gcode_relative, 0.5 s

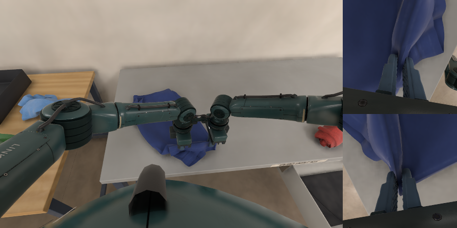R 446 -202 223, 0 0 -100, 100 1 0, 9. L 443 -82 224, -1 -1 -100, -100 0 1, 10. Base. Head -6 49. Camera 107 -8 803, 66 -6 -75, -10 -100 0

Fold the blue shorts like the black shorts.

T1 G91 G1 X-3.6 Y-15.7 Z-13.5 A0.0 B0.0 C0.0 S4.9
T2 G91 G1 X-3.5 Y-16.6 Z-12.5 A0.0 B0.0 C0.0 S5.5
